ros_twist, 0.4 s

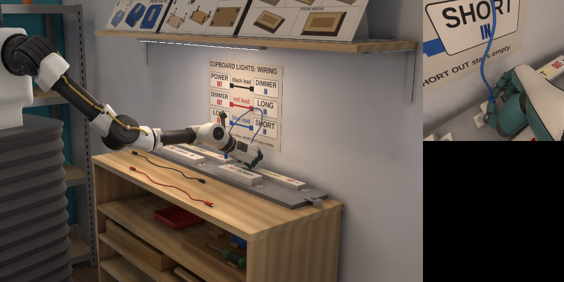R 614 -551 48, 62 24 -75, 40 -91 4, 2, tips 19 33 107, 19 56 109, 7 45 63, -10 44 56, -22 42 51. Base. Camera -928 -1509 568, 78 57 -24, 59 -81 0

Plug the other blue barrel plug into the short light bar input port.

twist: {linear: {x: -0.001, y: -0.003, z: 0.018}, angular: {x: 0.02, y: 0.01, z: 0.00}}
gripper: {position: 0.009}
thumb: {thumb_x: 0.003, thumb_y: -0.040, thumb_z: 0.013}
index: {index_x: -0.005, index_y: 0.046, index_z: 0.022}
middle: {middle_x: 0.000, middle_y: 0.000, middle_z: 0.000}
ring: {ring_x: 0.000, ring_y: 0.000, ring_z: 0.000}
little: {little_x: 0.000, little_y: 0.000, little_z: 0.000}
cmd_vel: {linear: {x: 0.000, y: 0.000}, angular: {z: 0.000}}
